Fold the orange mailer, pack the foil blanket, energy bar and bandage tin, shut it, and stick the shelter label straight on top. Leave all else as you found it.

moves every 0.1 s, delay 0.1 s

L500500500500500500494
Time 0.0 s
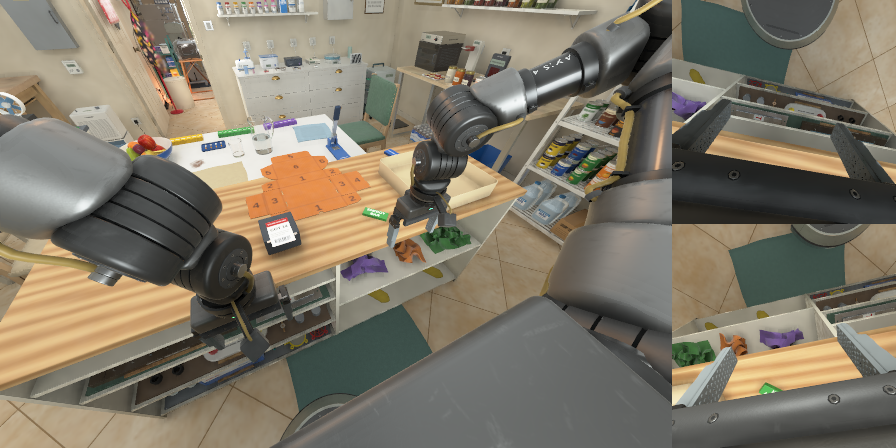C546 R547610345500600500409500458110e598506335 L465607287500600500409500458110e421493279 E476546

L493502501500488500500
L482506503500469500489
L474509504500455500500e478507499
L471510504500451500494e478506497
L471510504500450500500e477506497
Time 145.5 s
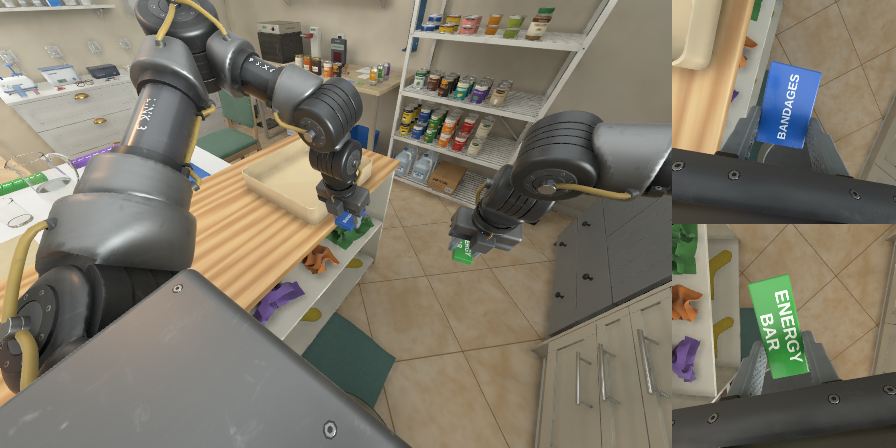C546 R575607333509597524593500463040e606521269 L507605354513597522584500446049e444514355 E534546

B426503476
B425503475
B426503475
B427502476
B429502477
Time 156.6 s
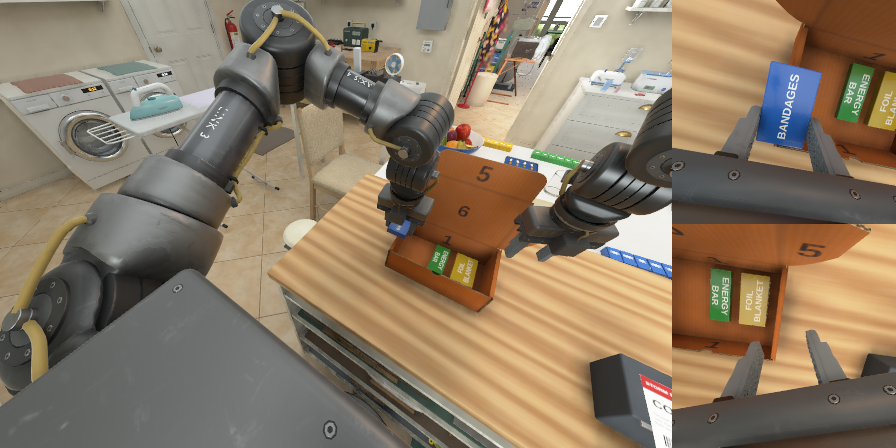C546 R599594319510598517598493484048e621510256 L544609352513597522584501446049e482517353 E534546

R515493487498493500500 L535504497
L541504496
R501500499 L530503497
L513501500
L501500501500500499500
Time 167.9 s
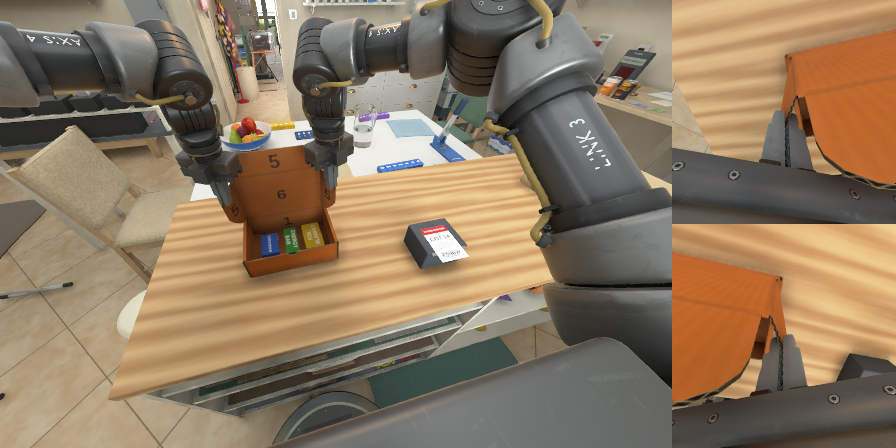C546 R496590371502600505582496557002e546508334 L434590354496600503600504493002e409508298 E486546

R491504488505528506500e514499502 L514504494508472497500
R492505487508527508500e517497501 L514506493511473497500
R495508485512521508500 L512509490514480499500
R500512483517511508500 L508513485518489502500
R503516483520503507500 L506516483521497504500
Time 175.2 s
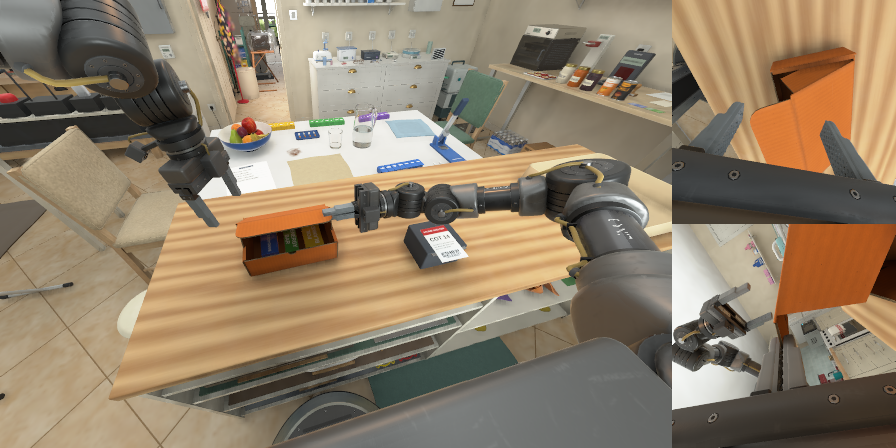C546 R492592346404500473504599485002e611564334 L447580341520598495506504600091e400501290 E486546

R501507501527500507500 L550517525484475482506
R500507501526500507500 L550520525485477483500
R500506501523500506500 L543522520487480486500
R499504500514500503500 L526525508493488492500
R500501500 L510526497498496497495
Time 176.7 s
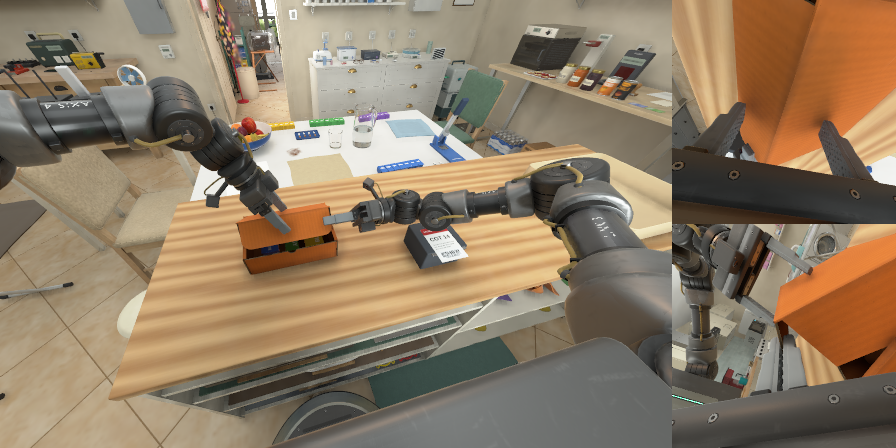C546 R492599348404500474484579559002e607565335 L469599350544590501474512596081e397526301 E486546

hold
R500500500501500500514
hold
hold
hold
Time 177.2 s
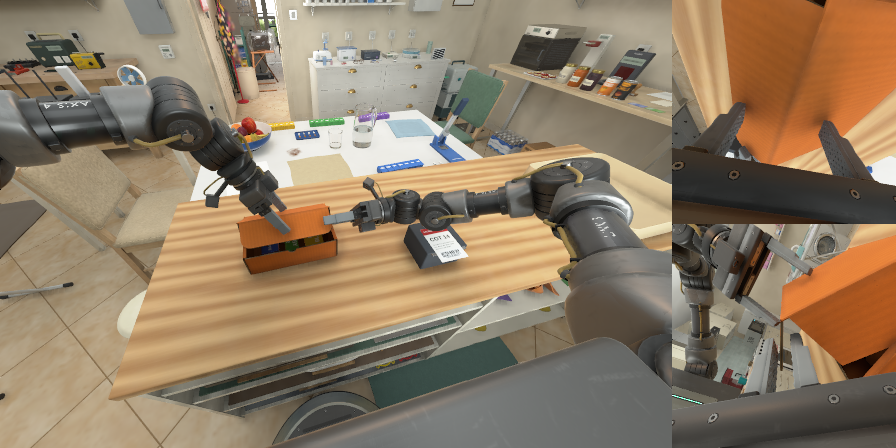C546 R492599349404500474484579560016e607565336 L468599350544590501474512596081e397525301 E486546

R501500501500500500505
R516500510499501497500
R536499522498502492515
R541497539497505484500e520467491
R533496552495508475520
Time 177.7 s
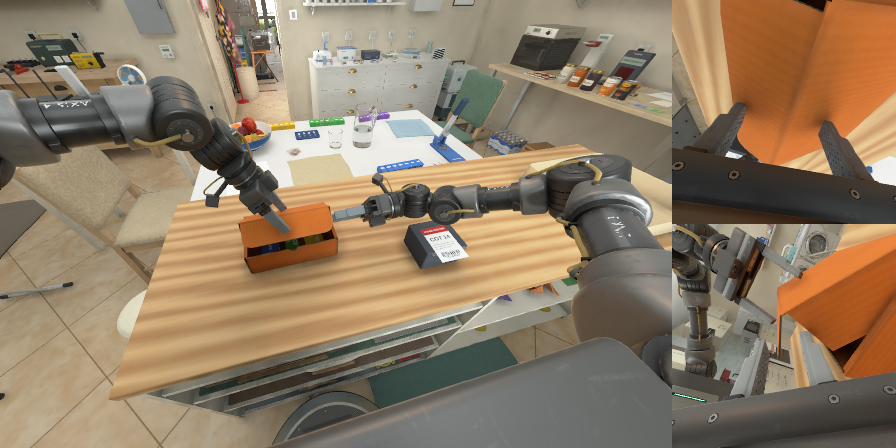C546 R504599360403514478499582557043e613559333 L468599350544590501474512596081e396526301 E486546

R514498558493510468500
R497503557492511464520e466450516
R474508546492511464500e445456523
R456512532493510468514
R444516521495509471500
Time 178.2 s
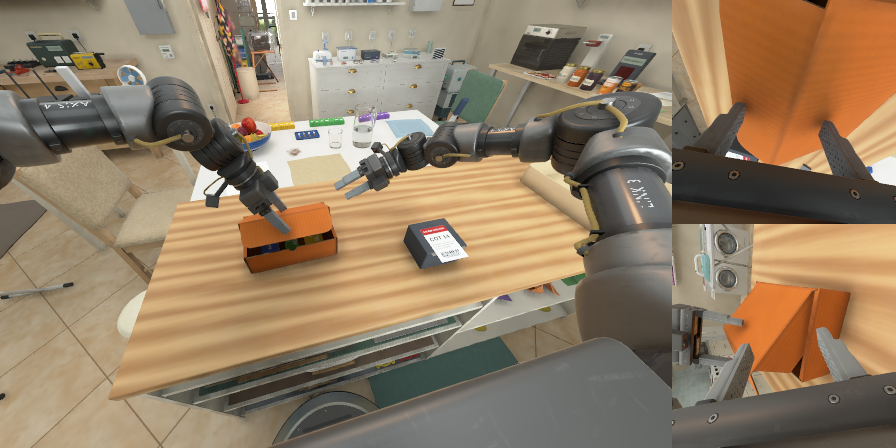C546 R495601382422562489553574542083e595537340 L468599350544590501473512596081e397526301 E486546

R441518515496508474513
R440518512496507476500
R439518511495507476513
R442520509495507477500
R445524507496507478500
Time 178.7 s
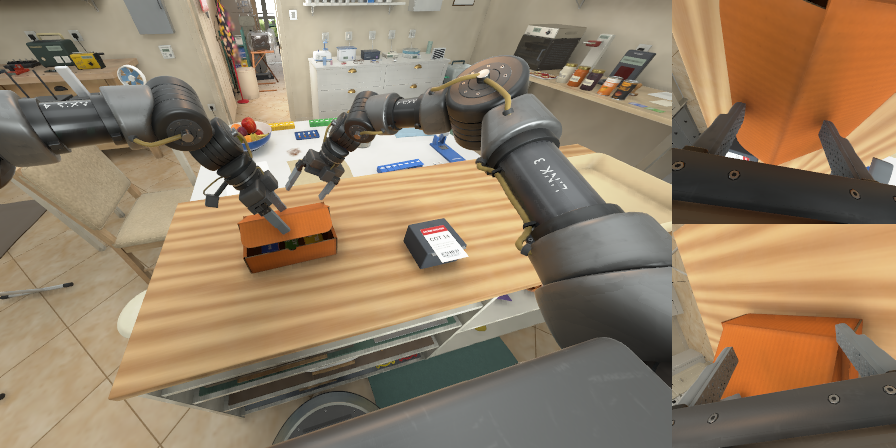C546 R467611388452587490583549529108e547532344 L469599350544590501474512596081e397525301 E486546

R458533499497506483500
R475545488499503490500
R492542486500501496500
R500524492e498515500
hold
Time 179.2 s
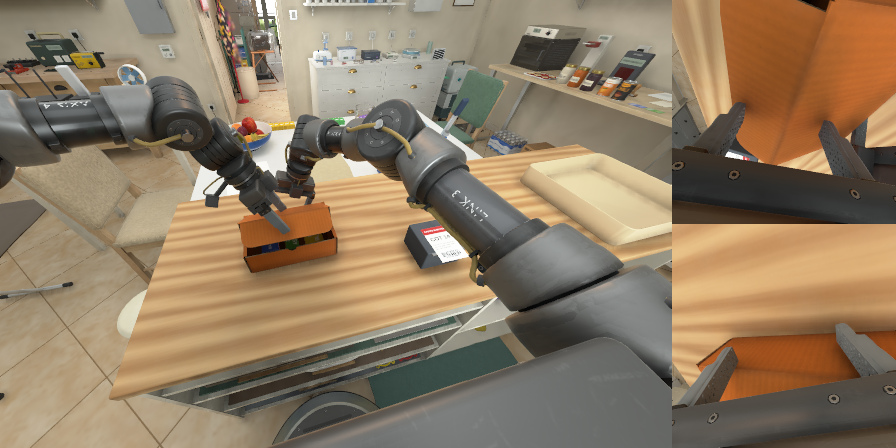C546 R459626385463593490589538525108e524545339 L468599350544590501474512596081e397525301 E486546

hold
hold
hold
hold
R499500500500499500500
L500502501501500501506
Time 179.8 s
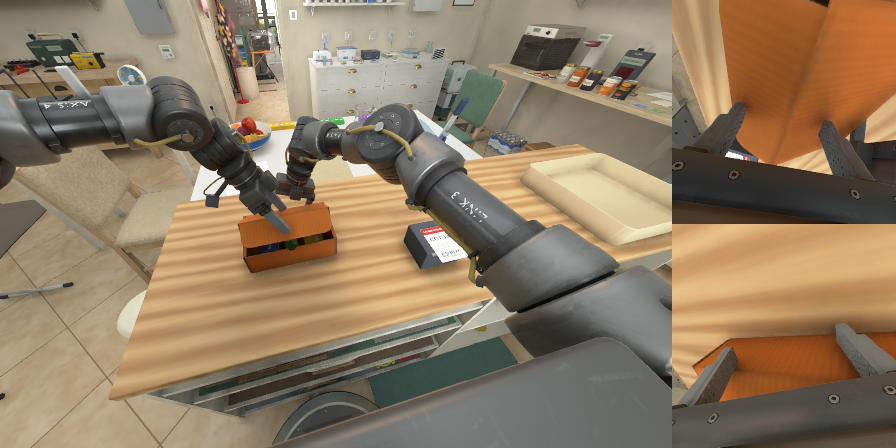C546 R459626385463593490589538525108e524545339 L468599350544590501474512596081e397526301 E486546

R499500499500499499500 L499508507503499501500
R500500499 L497515513506498502497
L497516514512499503500
L498512511517499505483
L498509508519500505500
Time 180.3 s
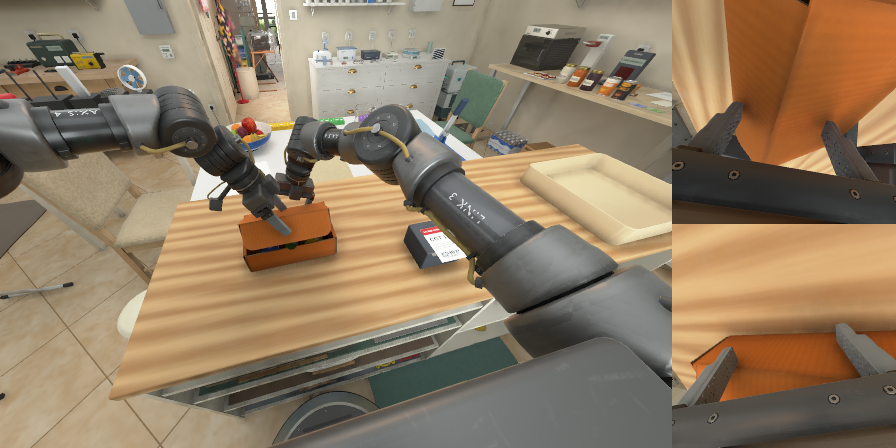C546 R459626385464593490589537526108e523545338 L468604354541591511472501596074e396528301 E486546

L499509505519500505493
L499510504519500506500e494500497
L500512502519500506500e496503499
L500513500518500505500e497505500
L501513498514499503500
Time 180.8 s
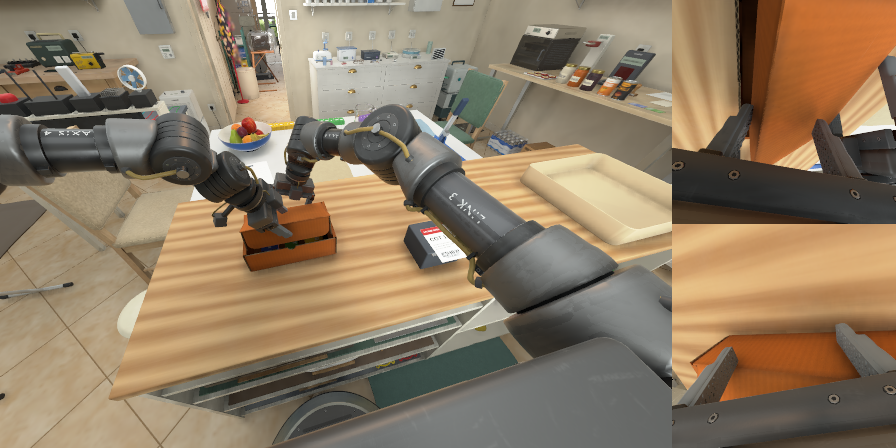C546 R458626385464593490589537526108e523545339 L467609355533586538474469591066e393529300 E486546

L501510496502499500500
L502507494490500498511
L502507492483500496500
L503509490481500495521
L503511490481500494500
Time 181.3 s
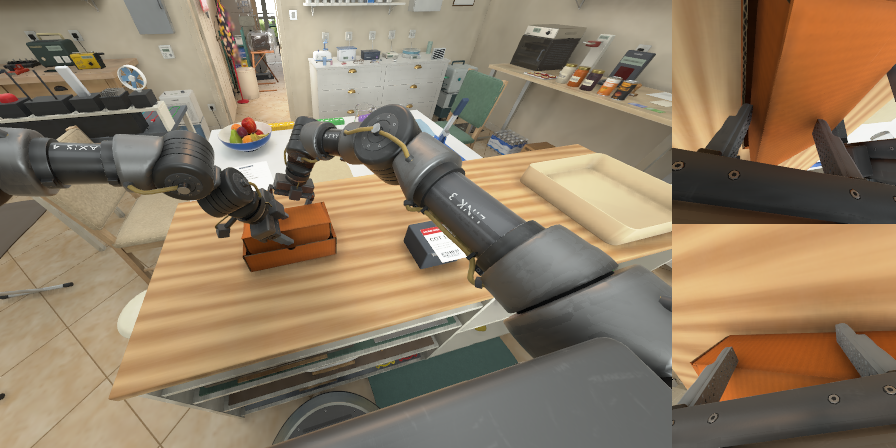C546 R458626384464593490589537526108e523545339 L468613352534588533472476593079e393532301 E486546

L503512491482501495504
R500500500 L502514493486501496500
L502513496491500498500
L501509497
hold
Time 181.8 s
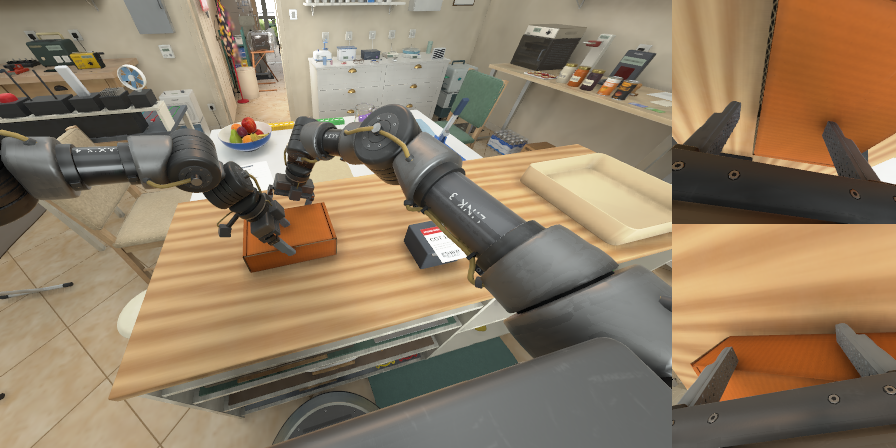C546 R458626384464593490589537526108e523545338 L469618349540591513471499596091e394536303 E486546

hold
hold
R498476507500500500489
R499453511500500501472
R510444505500501503500
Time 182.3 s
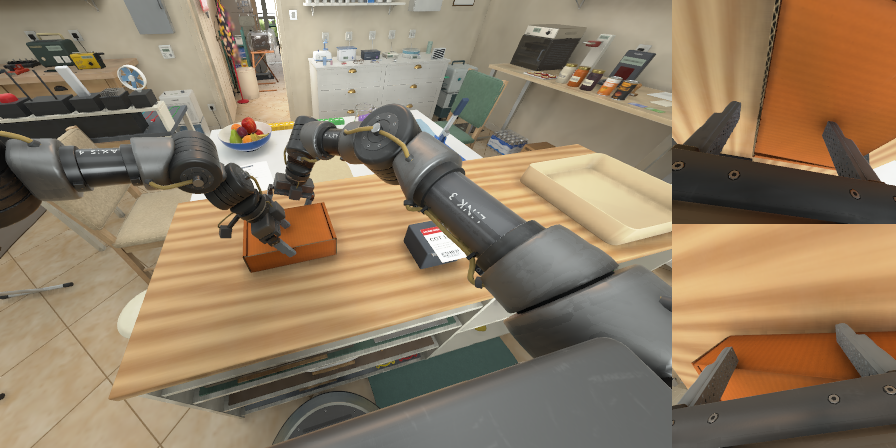C546 R458620386464593490589537526108e522541337 L469618349540591514471498596090e394536303 E486546

R526456493499503504466
R544470485500506507500
R555484479500507509490e604485517
R561492476500507511500e610499510
R561496475500507511495 L501499499498501500495
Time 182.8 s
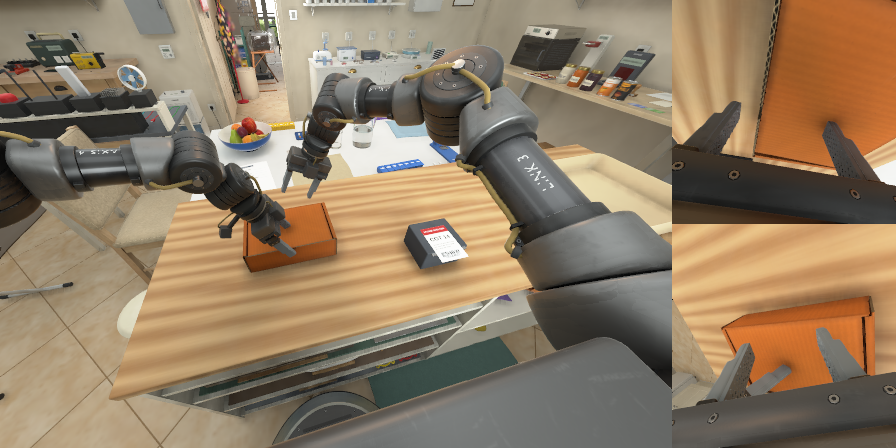C546 R476604381454588494586547519068e562529344 L469618349540591514471498596091e394536303 E486546

R560498475500507511500 L500480503500506502500e509481500
R560499475500507511496 L498460508502514506484e517462498
R561499475500508511500 L496456515506525511500e531454500
R561500474499508511495 L495468520508534515489
R560500474499508512500 L493478525509538518500
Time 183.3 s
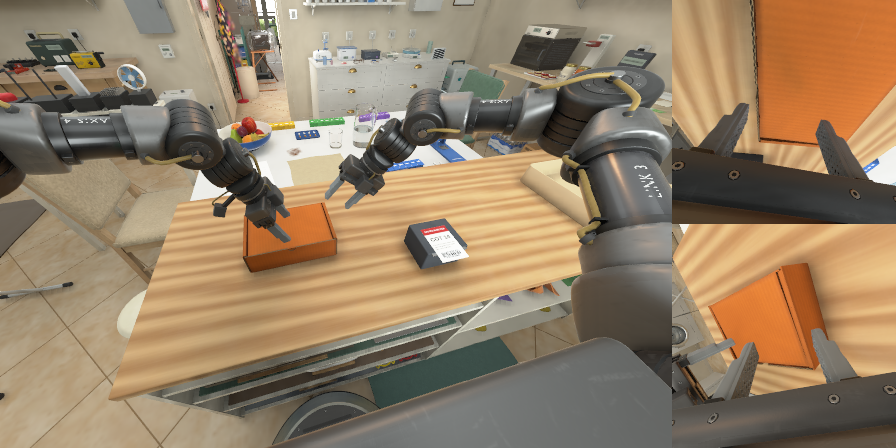C546 R509602368436577503577564507054e607535335 L467604355531595508503490599064e405521303 E486546

R559501475500508512496 L492482527510540519488
R557502474500509513500 L492483527510540518500
R557503472500510514496 L491483527510540518489
R557504471500511515500 L491482528511540518500
R557505471500512516495 L492482529511540518489e537494500
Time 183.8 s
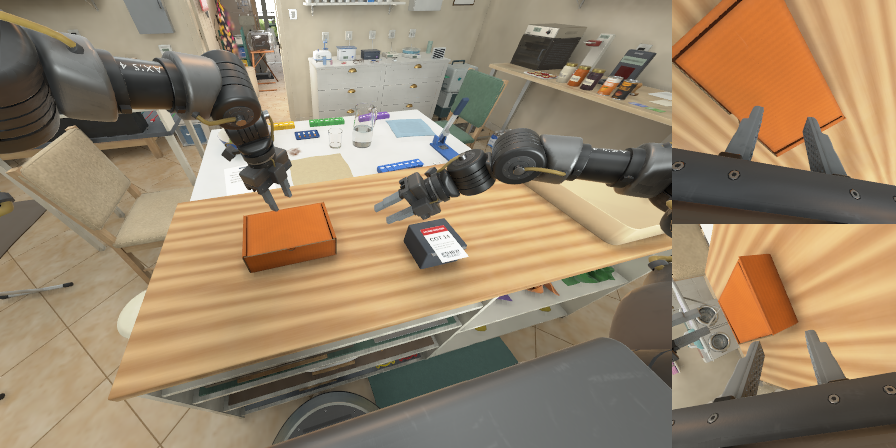C546 R535603356423562513562578497046e642549305 L463596367508599510563487576041e430509303 E486546

R556506471500512517500 L492482530511540518500e528501502
R555506471500513518496 L493484527510537517500e519506504
R555506471501513518500e522516415 L494490517506524512500e510504502
R556506470501513518495e514513416
R556506471501513519500e506511424 L499500501501502501500
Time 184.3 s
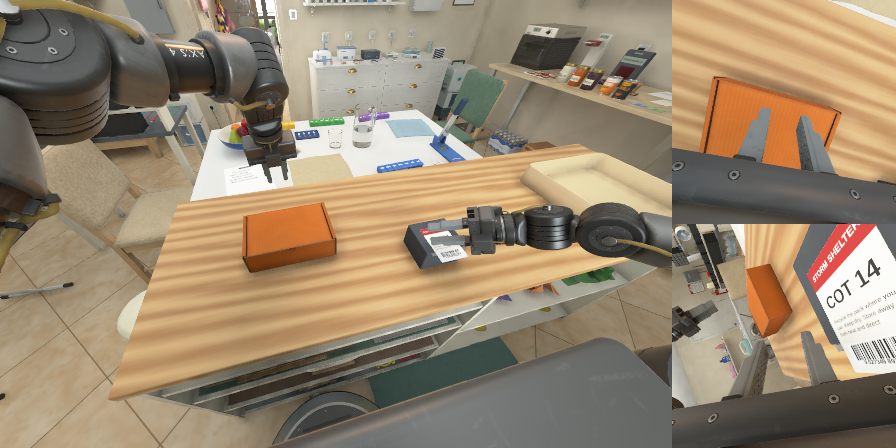C546 R567606340412534534531594486032e657559263 L460588379492597524596500529030e439511304 E486546

R555511472500513518500e500511434
R541520480500511516500e497515459
R524527489500508512500
R510521496500505507500
R503510499500502502497
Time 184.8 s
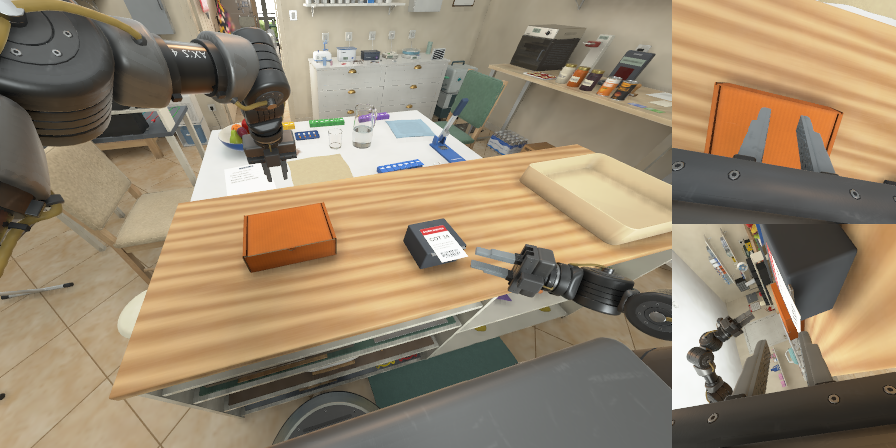C546 R585615331414513549505598483032e656566244 L460589379493597525596500528030e438511304 E486546

hold
R499500500500500500500
hold
hold
hold
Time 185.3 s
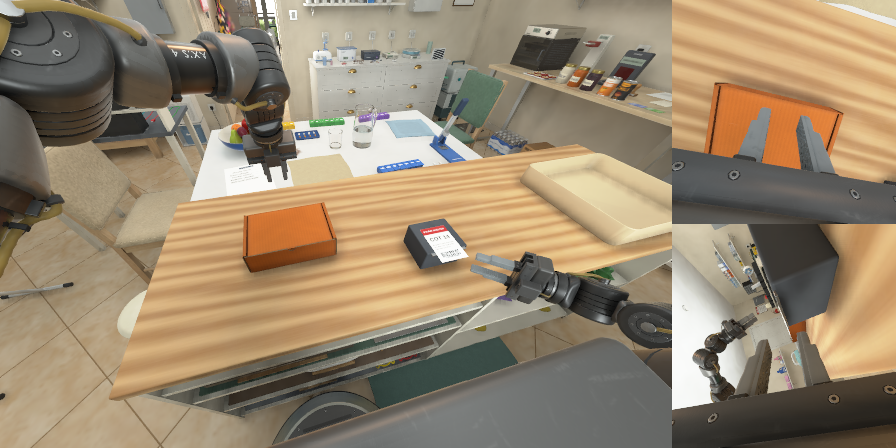C546 R585616332414512549504599483029e656566245 L460589379493597525596500528030e438511304 E486546

hold
hold
hold
R492501504
R483502509500499500493
R480502511e502499524
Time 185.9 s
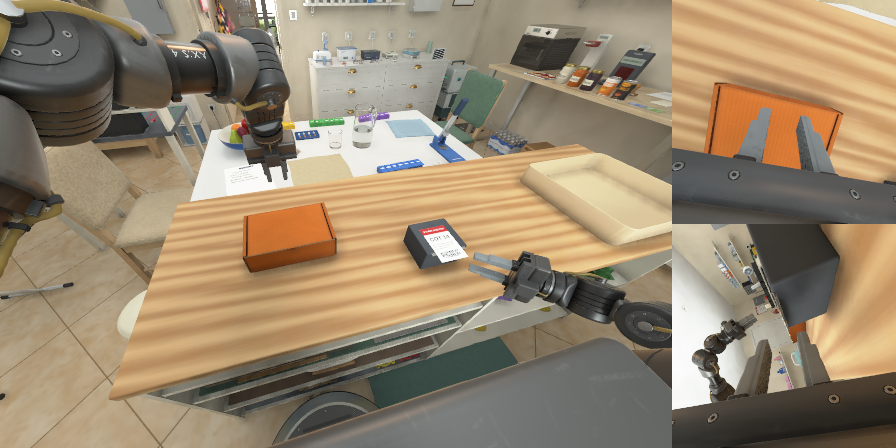C546 R582616333414512549504599483029e657567248 L460589379493597525596500528030e438511305 E486546

R482502511500500499487e502484539
R487502507e502480536
R491501503e500486526
R497500501500500501500e500495511
Re500499504
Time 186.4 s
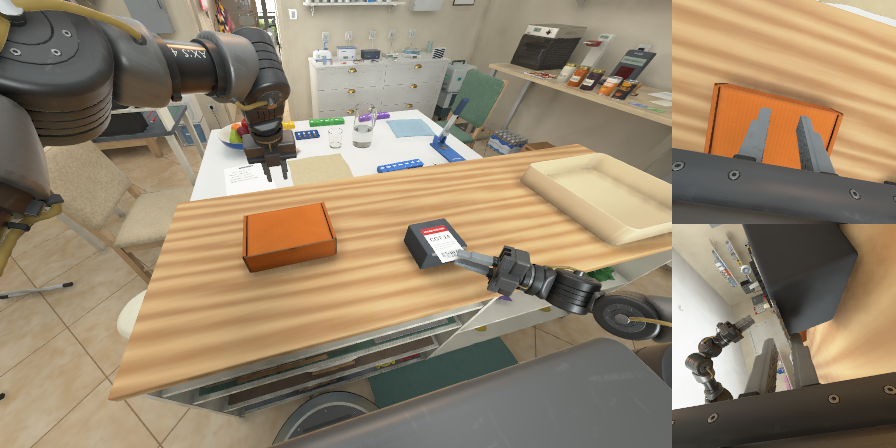C546 R576617336414513549505598483016e657561261 L460588379493597525596500528030e439511304 E486546

hold
R500500500500500500484
hold
R499500500
hold
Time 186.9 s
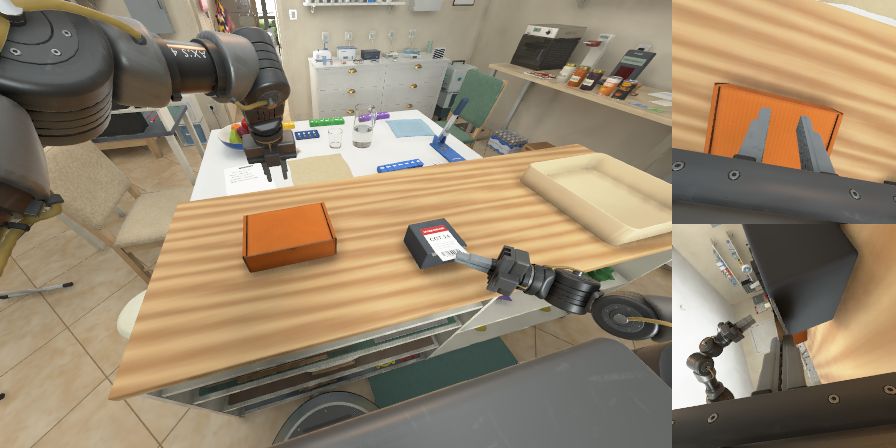C546 R576617336413512549504599484000e657561262 L460588379493597525596500528030e438511304 E486546

R499501500
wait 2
R499493500e501494498
R499484500e501490494
R499474501e502486489
R497469502e502489485
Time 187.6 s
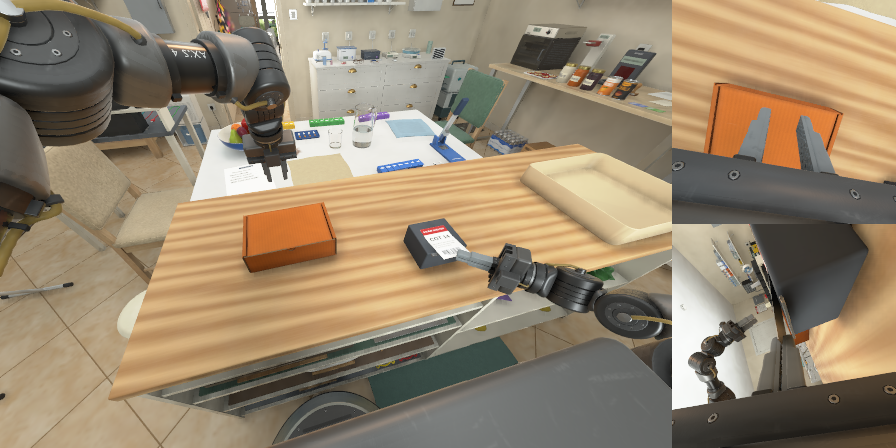C546 R576613336413512549504598483000e657557259 L460589379493597525596500528030e438511304 E486546

R489466502e501492487
R477468502
R462478503
R450490505
R444497507499500500500
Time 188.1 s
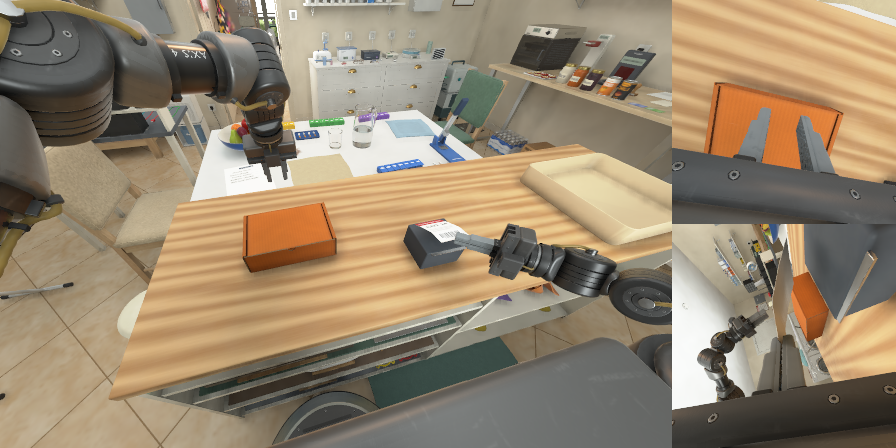C546 R565599338413512549505598483000e657556263 L460588379493597525596500528030e438511305 E486546

R444499507
R445500507
R445500506
R444501506500499499500
R444501506
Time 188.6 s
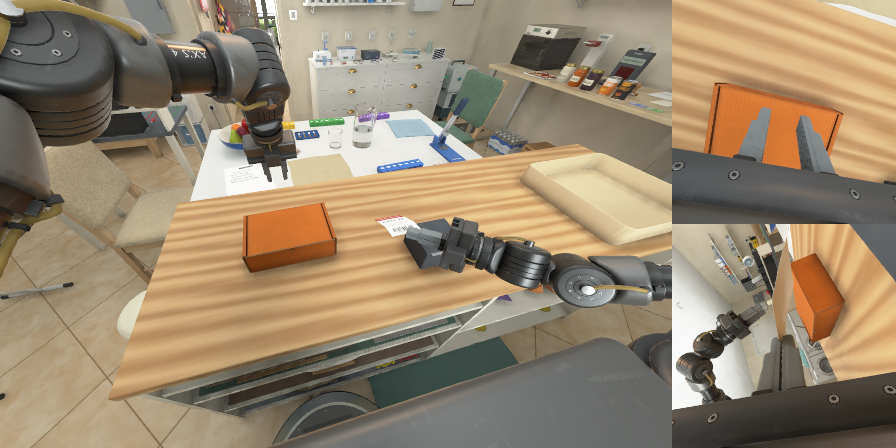C546 R536599341413513548505598482000e648561294 L460588379493597525596500528030e438511304 E486546

R444501507499500500500
R445500507499500500500
R445500506
R444500506
R444501507e446516545
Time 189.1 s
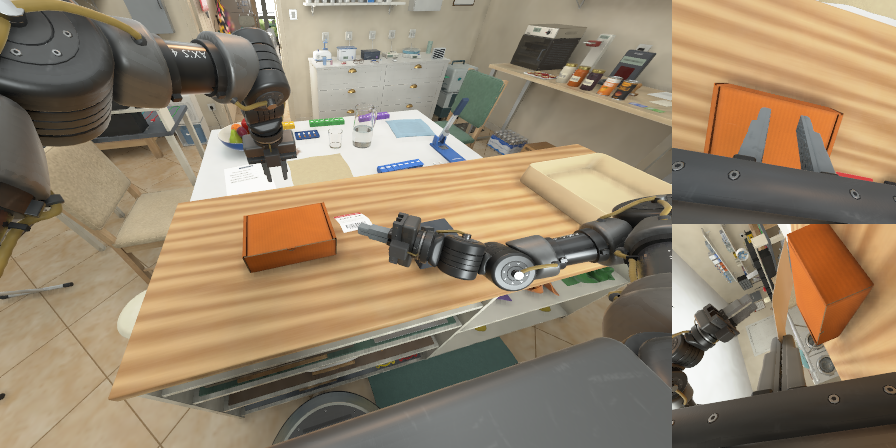C546 R508599344413514547506598481000e626571322 L460589379493597525596500528030e438511304 E486546

R445500507499500500500e444511540
R444500507e443508536
R444500506e443506531
R445501506e443504526
R448501506500500500500
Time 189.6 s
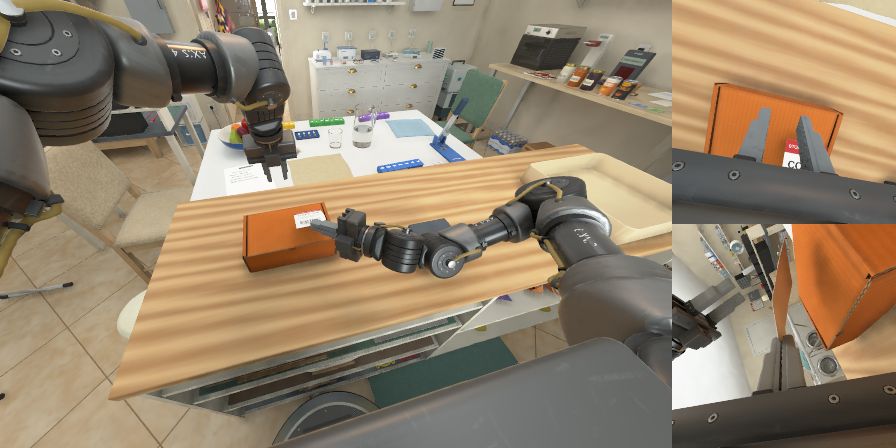C546 R477600348413514547506598480000e597575339 L460588379493597525596500528030e439511304 E486546

R466500504
hold
hold
hold
hold
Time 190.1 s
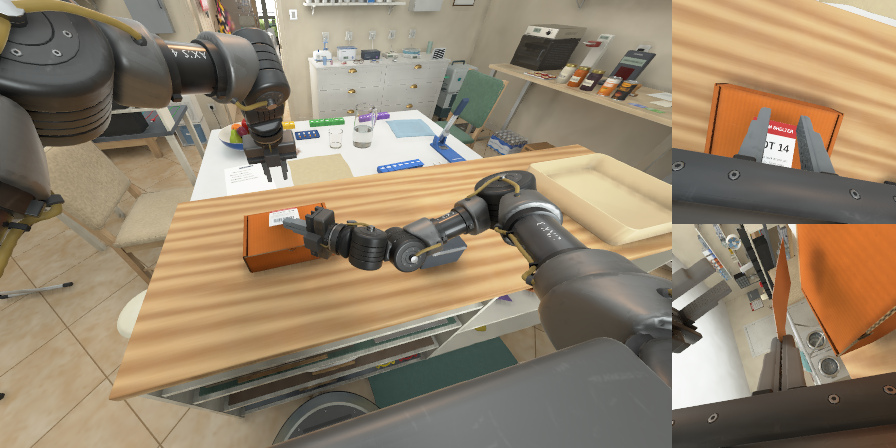C546 R469600349413514547505598480000e588575341 L460589379493597525596500528030e438511304 E486546

R499512506 L501518496500501500500
R498523510 L504535492
R500528508 L504543491
R501524501 L503539493
R502520496e498514496 L502536494
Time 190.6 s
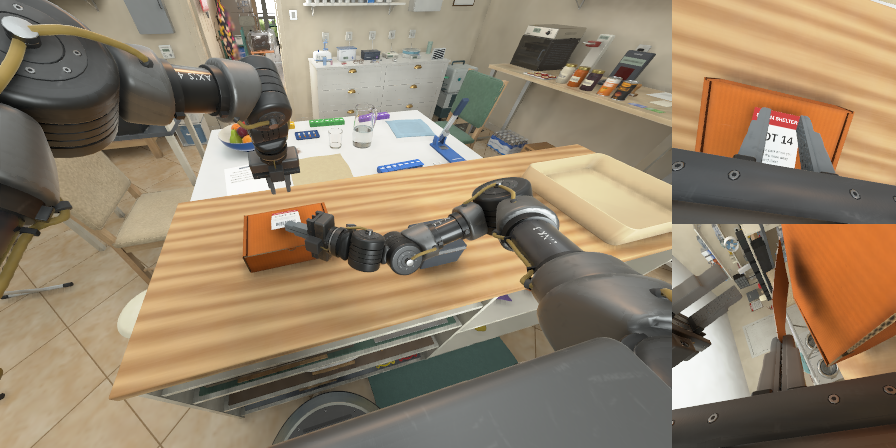C546 R469609351413515547506598480000e588582339 L462603375493597525596500528030e435517307 E486546

R501515495e498511497 L501532495
R501509496 L500526498
R501507497 L500521499
L500514500
L500511500
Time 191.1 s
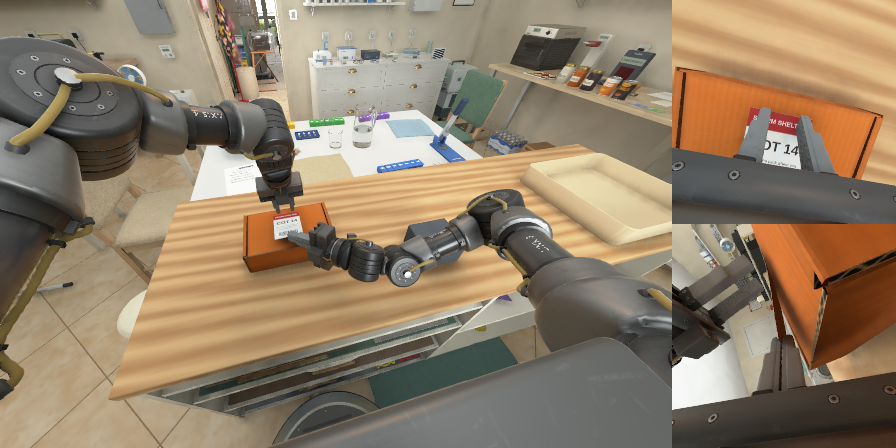C546 R469614350413514547506598480000e587586338 L462615375493597525596500528030e434525310 E486546

L500507500
R499500500500500500514 L500505500
R499497500 L500503500
R500494499500500500526 L500503500
R500493498
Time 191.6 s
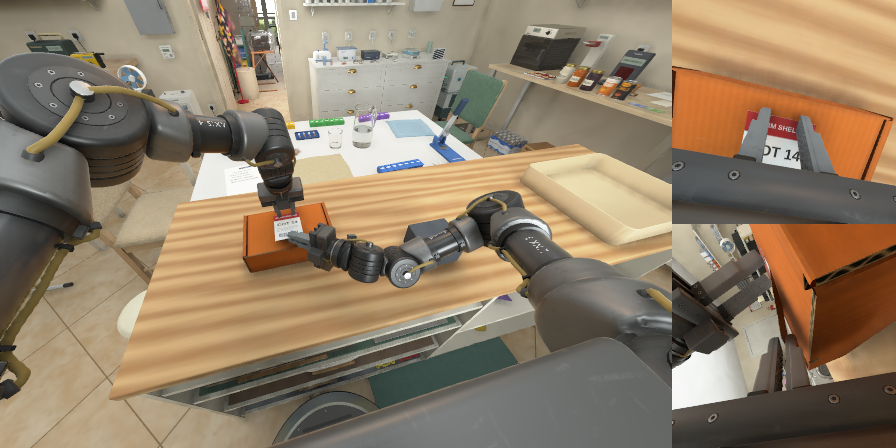C546 R469613350413514547505598480020e587585339 L462618375493597525596500527030e434526311 E486546

R501494494
R504495487
R506499480499500500496
R506507476496500499500
R504513478493500498489e499510496
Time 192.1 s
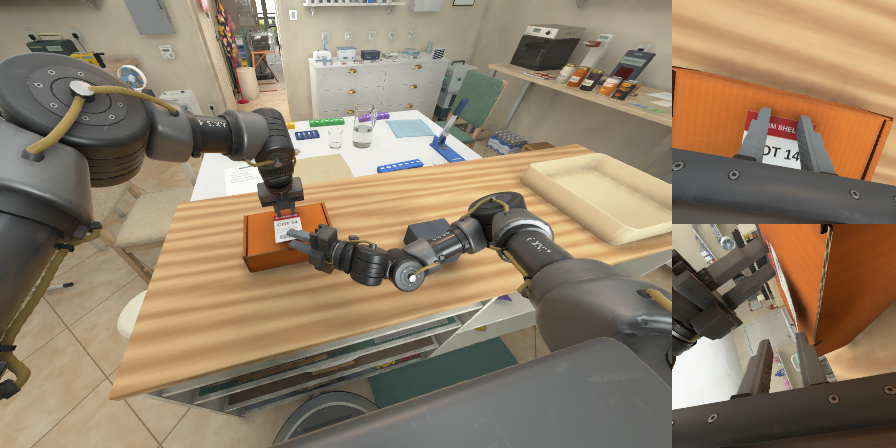C546 R471612343413516547506597478026e589589337 L462618375493596525596500528030e434526311 E486546

R502520484490500497500e496503500
R500525490487501496481
R498525499488501497500
R496520506490500497500
R497512507
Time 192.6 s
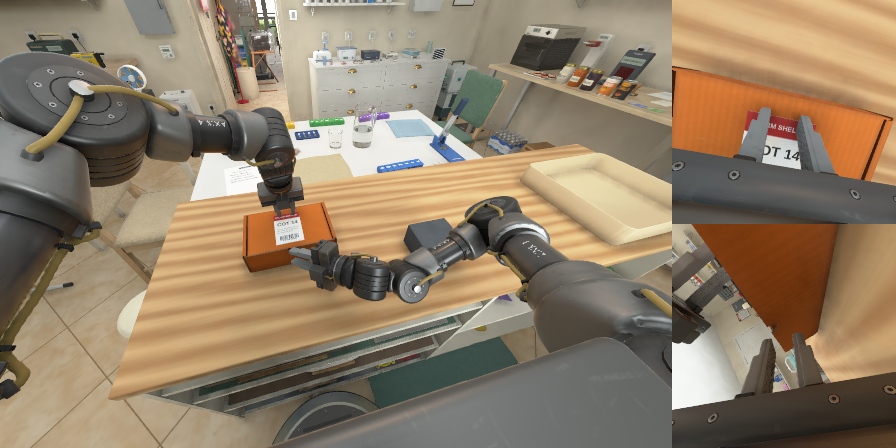C546 R471622338414528544510592462007e587587338 L462617375493596525596500528030e434526311 E486546

R499504504498500499500
hold
hold
hold
hold
L501503495
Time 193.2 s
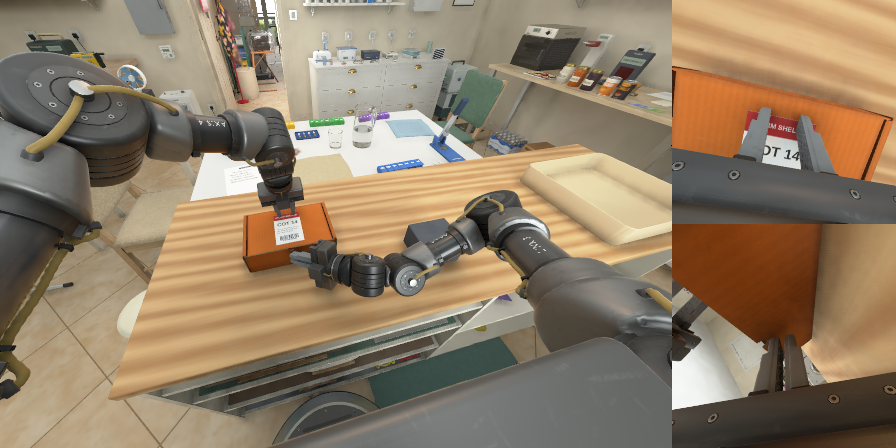C546 R471624340415530543511591459005e587586339 L462617375493596525596500528030e434526311 E486546

L503504490
L504504483
L506504478
R499500501 L507505474
L508505472
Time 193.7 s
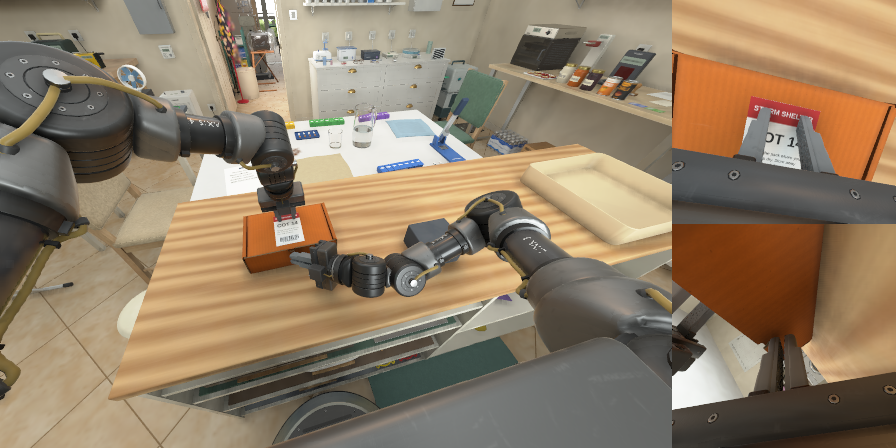C546 R471624339415530542512591459004e587586339 L464618367492596527596500527030e430523310 E486546

L508505471
L508505471
L507505473
L507505475
L506505478
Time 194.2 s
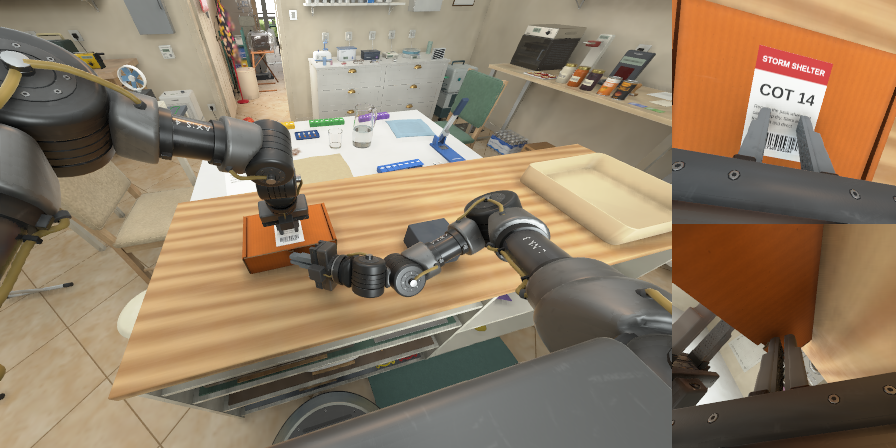C546 R471624339415530542512590459004e586586339 L467618356492596527596500528030e428521308 E486546

L505505482
L503504486
L502504491
L502504494
hold
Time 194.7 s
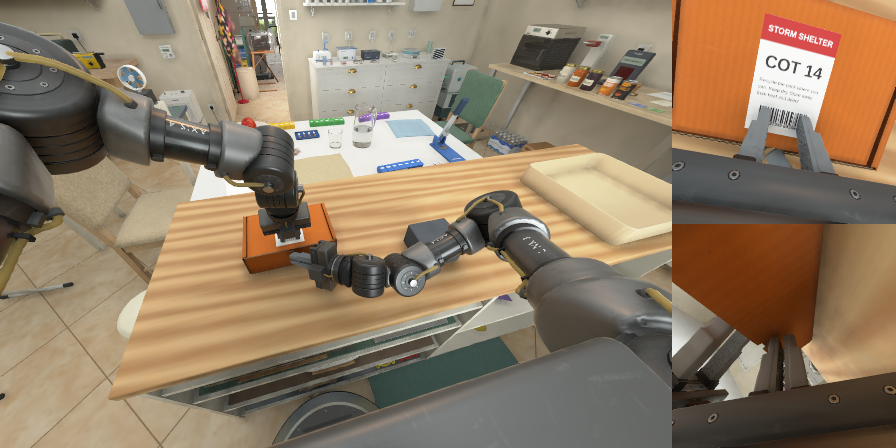C546 R471624339415530542512591459004e587586339 L469618351492596526596500528030e427520308 E486546

hold
hold
R511495493500499501517 L497483496
R523489486500497502531 L492465493498501499508
R534486484499494503500e539486490 L479458487497500499500
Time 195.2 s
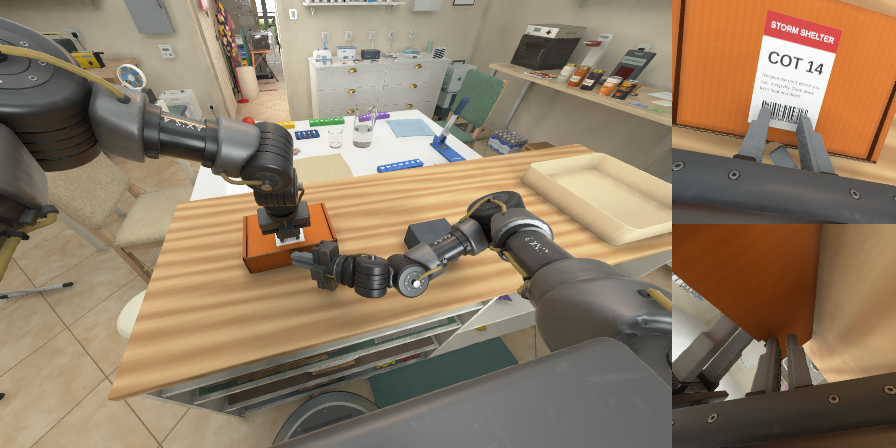C546 R475622336414529541511591459023e592586336 L468612349493597525596500527035e425515305 E486546

R537484487499491504525e545475489 L467468478496500499510
R537484491499489505500e549468487 L456478473496500499500
R537485493498487505512e551470480 L453483473496500499507
R537485494498487505500e552476473 L454484472495500499500
R537485494498488505500 L455484471495500499508
